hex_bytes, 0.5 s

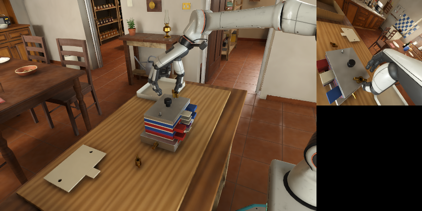R 21 390 771, 0 100 0, -100 0 -5, 50, tips 21 30 177, 33 102 178, 9 102 178, -14 57 94, -30 56 84. Base. Camera 566, -3 52 85, 100 5 0

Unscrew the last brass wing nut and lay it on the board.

8E66B98117EB7F656AC3880288E80080076C80580078480D800800800800800800800800800
